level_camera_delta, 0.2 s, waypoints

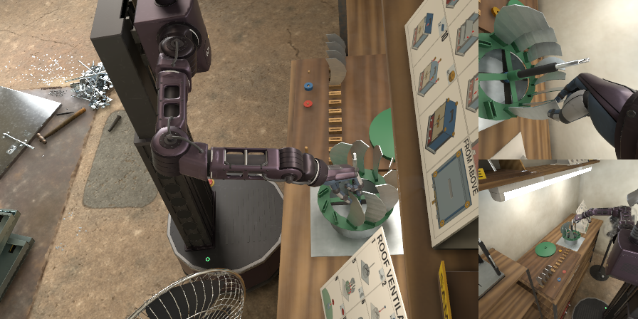R 71 1152 773, 36 86 -37, 82 -12 55, 7, tips 12 25 105, 13 54 105, 5 36 62, -8 34 55, -18 33 50. Base. Camera 1356, -14 77 62, 98 18 0

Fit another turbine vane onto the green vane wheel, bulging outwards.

R494479510500498499501t500499500i500501500m500500500r500500499l499500499
